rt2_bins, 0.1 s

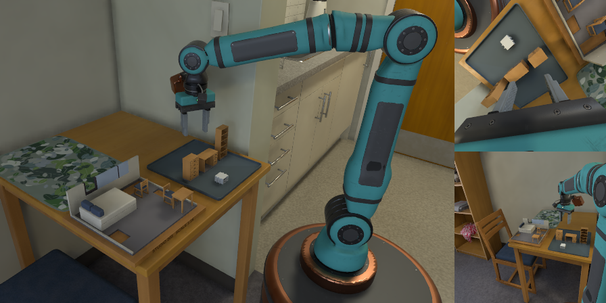R 474 312 908, 0 0 -100, 24 97 0, 58. Camera -316 978 1395, 61 -63 -48, -70 -72 5

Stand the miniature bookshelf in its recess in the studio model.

0 130 110 129 130 127 144 121
